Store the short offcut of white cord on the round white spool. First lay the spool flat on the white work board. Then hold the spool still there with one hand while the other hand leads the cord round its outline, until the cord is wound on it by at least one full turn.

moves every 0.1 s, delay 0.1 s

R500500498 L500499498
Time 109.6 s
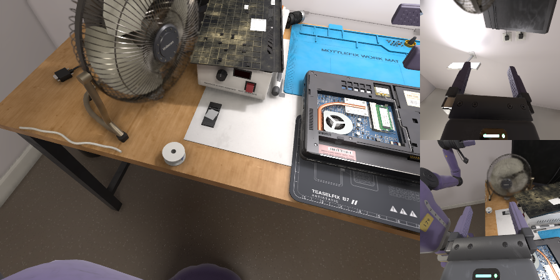C557 R544530302405508530531505595068e578566250 L447508322553507585421467552068e413558270

R496503498497500499500 L499503498502501501500
R490509498492499496500 L496510499505503501493
R479518498485498492500 L492522498508505503500
R468528498478498487500 L487534496511506505493
R461534498475500483500 L484542494511506507500
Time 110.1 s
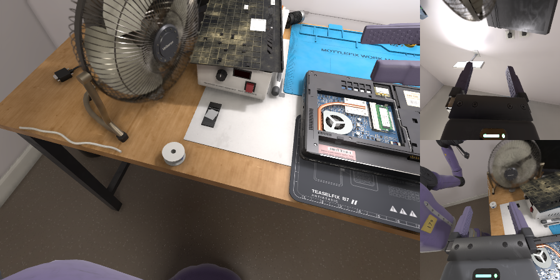C557 R536536302406522526530519593068e578566250 L444515322557501582425459553055e417566269

R459536497476501481500 L483546493510505511494
R460536497479503479500 L483548493509503516500
R460536497482504477500 L482549493507500520493
R460536498487506476500e479495525 L482549493505498525500
R461536499491508476500e473496526 L482550494503496531494
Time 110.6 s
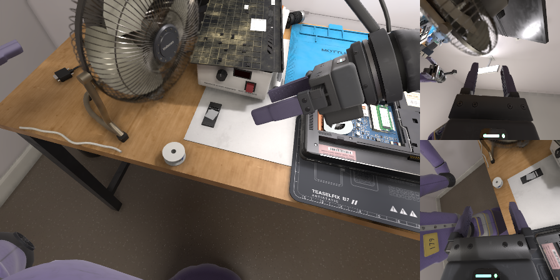C557 R514557301424564513547540579068e575562258 L434542318561504579443433547041e430582257

R462535499496509476500e470496525 L481550495499493535500
R462534500500509477500 L482548495494492538494
R462533501505510479500 L483544496490492540500
R463532502509510481500 L484540498486492540495e493496485
R469525501509508486500 L486535498482494538500e487492492
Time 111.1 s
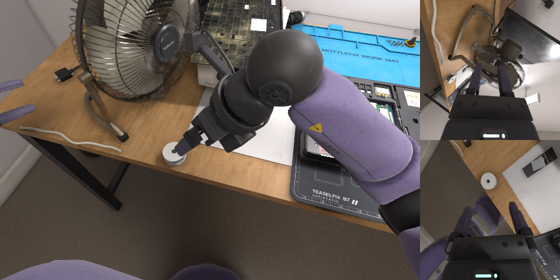C557 R491573299457588520571519568068e554559267 L421564314538542583487414549029e427582241

R479516500507506491500 L487530498479495536497e480487498
R489508500505503495500 L488525498476496535500e473481508
R496502499 L490520498473498533500e461467515
L493514496470499528500e452449525
L496509493468499523497e455434538
